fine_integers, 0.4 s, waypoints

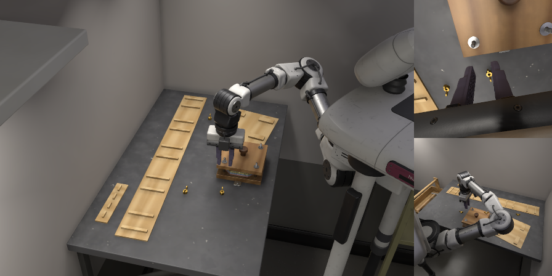R 543 198 92, 1 -1 -100, -79 -61 0, 25. Base. Camera -222 960 987, 60 -53 -60, -66 -75 1
54280,19849,9217,28182,-13791,138,2532,0,0,0

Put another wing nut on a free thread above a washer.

50838,24119,4766,28481,-13144,66,2532,-1,-1,0
